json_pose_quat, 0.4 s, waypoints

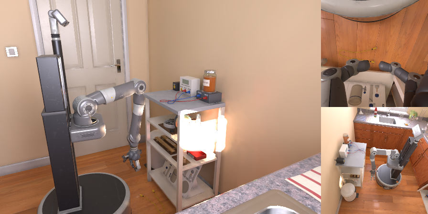R 376 147 306, -1 4 -100, -24 97 5, 19, tips 0 -22 158, 30 125 157, 0 20 160, -30 125 157. Base. Camera 68 -1358 1292, 32 90 -30, 94 -34 -1
{"arm": {"position": [0.376, 0.147, 0.306], "rotation": [0.002, 0.121, -0.992, -0.023], "gripper": 0.019, "thumb": [0.000, -0.022, 0.158], "index": [0.030, 0.125, 0.157], "middle": [0.000, 0.020, 0.160], "ring": [-0.030, 0.125, 0.157]}, "base": [0.000, 0.000, 0.000]}

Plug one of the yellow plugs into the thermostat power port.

{"arm": {"position": [0.400, 0.158, 0.265], "rotation": [0.008, 0.343, -0.939, -0.022], "gripper": 0.018}}
